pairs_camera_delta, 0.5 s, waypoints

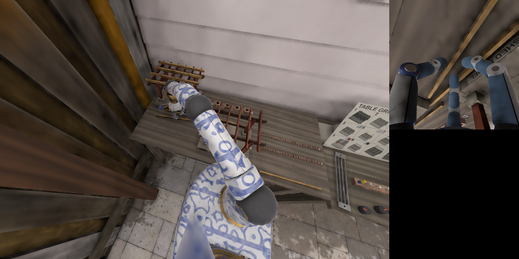R -121 -104 933, 1 49 87, 16 -86 49, 30, tips 0 -23 146, 20 12 147, -20 12 147. Base. Camera 825, 0 -49 -87

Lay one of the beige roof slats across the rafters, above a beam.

position x=+2 y=+2 z=+19 rotation rx=+0.3 ry=-0.2 rz=+0.1 grip=+1 thumb thumb_x=+0 thumb_y=+0 thumb_z=+0 index index_x=+0 index_y=+0 index_z=+0 middle middle_x=+0 middle_y=+0 middle_z=+0 | base forward=+0 left=+0 turn_left=+0.0
